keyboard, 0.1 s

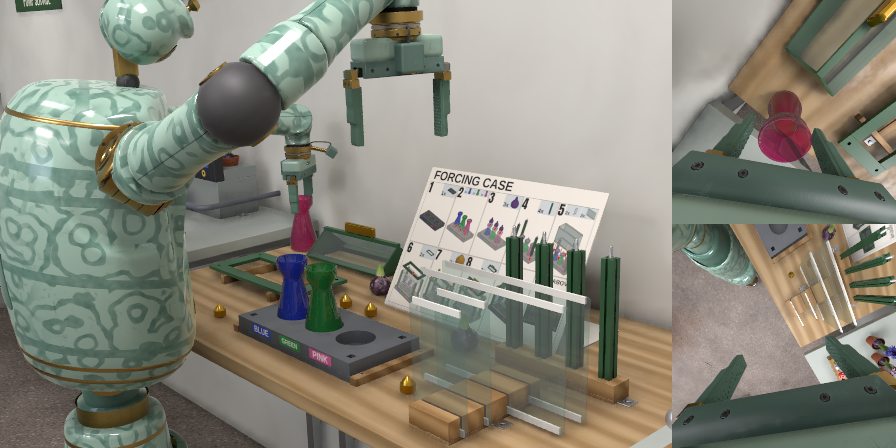R 75 163 1121, 1 100 -1, 92 0 39, 110. L -111 484 2143, 0 100 0, -35 1 -94, 78. Base. Camera 600, -1 24 97, 100 5 0

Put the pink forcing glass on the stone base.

L> x30
